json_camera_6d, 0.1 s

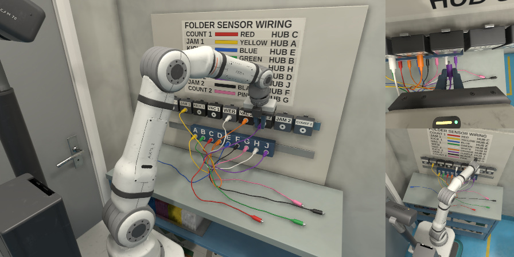R 267 -15 958, 20 72 67, 87 19 -46, 13. Base. Camera 671, -3 -90 -43
{"arm": {"position": [0.267, -0.015, 0.958], "rotation": [0.457, -0.672, 0.582, 0.867, 0.192, -0.459], "gripper": 0.013}, "base": [0.000, 0.000, 0.000]}

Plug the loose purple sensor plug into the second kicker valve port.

{"arm": {"position": [0.268, -0.012, 0.962], "rotation": [0.455, -0.674, 0.582, 0.868, 0.191, -0.458], "gripper": 0.000}, "base": [0.000, 0.000, 0.000]}
